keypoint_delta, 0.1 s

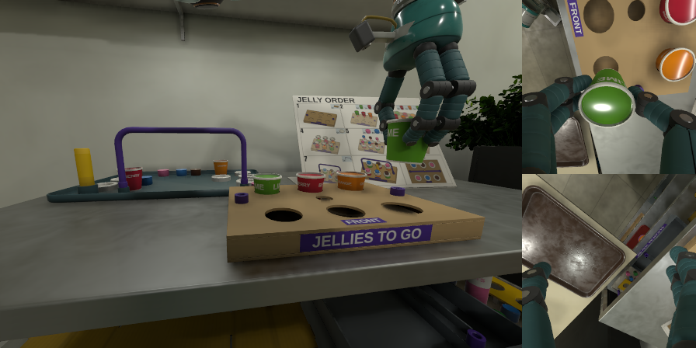R 371 -120 1, 0 100 0, -73 0 68, 126, tips 0 -75 146, 12 74 147, -12 74 147. L 194 -13 258, 0 100 0, 2 0 100, 38, tips 0 28 145, 12 -26 146, -12 -29 146. Base. Head 43 9. Camera 121, 0 16 99, 100 0 0

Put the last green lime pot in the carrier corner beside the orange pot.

R499500500 L503512496501500484501499514t500488496i500507498m500512497 B500500500
